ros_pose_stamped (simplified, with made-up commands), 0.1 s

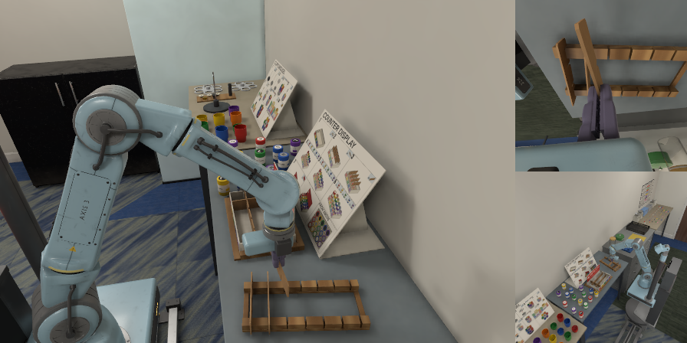R 504 40 118, 0 0 -100, 100 6 0, 2. Base. Camera 384 -496 694, 13 84 -52, 98 -17 -4
pose: {position: {x: 0.5038, y: 0.0400, z: 0.1175}, orientation: {x: 0.684, y: 0.730, z: 0.000, w: 0.001}}
gripper: {position: 0.0019}
base: {forward: 0.0000, left: 0.0000, turn_left: 0.000}

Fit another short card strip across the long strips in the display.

pose: {position: {x: 0.4988, y: 0.0691, z: 0.1223}, orientation: {x: 0.623, y: 0.782, z: 0.000, w: 0.001}}
gripper: {position: 0.0000}
base: {forward: 0.0000, left: -0.0002, turn_left: 0.000}
